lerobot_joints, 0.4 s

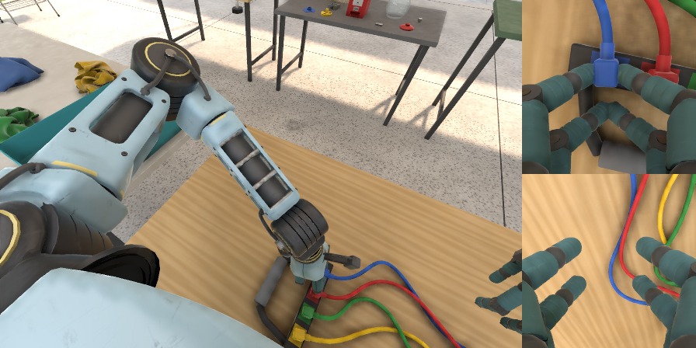R joints 91 73 -92 126 90 -89 -107, 382 -265 162, 0 0 -100, -94 34 0, 42, tips 19 -29 131, 19 29 131, -19 29 131, -19 -29 131. L joints 96 26 -123 129 -119 52 -57, 310 13 40, 12 -25 -96, -98 -20 -7, 10, tips 19 11 128, 19 -15 130, -19 -4 130, -19 4 130. Torso joints 716. Base. Camera 115 39 590, 53 31 -79, 51 -86 0
{"right_j1.pos": 91.0, "right_j2.pos": 73.2, "right_j3.pos": -91.6, "right_j4.pos": 126.1, "right_j5.pos": 89.8, "right_j6.pos": -89.5, "right_j7.pos": -107.1, "right_grip.pos": 37, "right_thumb_x.pos": 18.7, "right_thumb_y.pos": -29.0, "right_thumb_z.pos": 130.6, "right_index_x.pos": 18.6, "right_index_y.pos": 29.0, "right_index_z.pos": 130.8, "right_middle_x.pos": -18.6, "right_middle_y.pos": 28.7, "right_middle_z.pos": 131.0, "right_ring_x.pos": -18.6, "right_ring_y.pos": -28.6, "right_ring_z.pos": 130.8, "left_j1.pos": 95.6, "left_j2.pos": 26.1, "left_j3.pos": -122.7, "left_j4.pos": 128.9, "left_j5.pos": -119.3, "left_j6.pos": 51.8, "left_j7.pos": -56.8, "left_grip.pos": 9, "left_thumb_x.pos": 19.2, "left_thumb_y.pos": 10.9, "left_thumb_z.pos": 127.8, "left_index_x.pos": 18.6, "left_index_y.pos": -15.3, "left_index_z.pos": 129.5, "left_middle_x.pos": -18.6, "left_middle_y.pos": -4.4, "left_middle_z.pos": 129.9, "left_ring_x.pos": -18.6, "left_ring_y.pos": 4.1, "left_ring_z.pos": 129.9, "t1.pos": 716.3, "forward.pos": 0.0, "left.pos": 0.0, "turn_left.pos": 0.0}

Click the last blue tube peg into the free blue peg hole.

{"right_j1.pos": 91.2, "right_j2.pos": 73.4, "right_j3.pos": -91.5, "right_j4.pos": 126.5, "right_j5.pos": 90.0, "right_j6.pos": -89.7, "right_j7.pos": -107.0, "right_grip.pos": 37, "right_thumb_x.pos": 18.7, "right_thumb_y.pos": -29.4, "right_thumb_z.pos": 130.7, "right_index_x.pos": 18.6, "right_index_y.pos": 29.0, "right_index_z.pos": 130.8, "right_middle_x.pos": -18.6, "right_middle_y.pos": 28.5, "right_middle_z.pos": 131.0, "right_ring_x.pos": -18.6, "right_ring_y.pos": -28.5, "right_ring_z.pos": 130.8, "left_j1.pos": 97.1, "left_j2.pos": 26.1, "left_j3.pos": -121.5, "left_j4.pos": 129.8, "left_j5.pos": -116.4, "left_j6.pos": 53.2, "left_j7.pos": -57.5, "left_grip.pos": 0, "left_thumb_x.pos": 19.1, "left_thumb_y.pos": -23.2, "left_thumb_z.pos": 102.6, "left_index_x.pos": 18.6, "left_index_y.pos": 33.5, "left_index_z.pos": 81.6, "left_middle_x.pos": -18.6, "left_middle_y.pos": 41.7, "left_middle_z.pos": 75.2, "left_ring_x.pos": -18.6, "left_ring_y.pos": -42.0, "left_ring_z.pos": 75.2, "t1.pos": 715.7, "forward.pos": -0.1, "left.pos": -0.1, "turn_left.pos": 0.0}
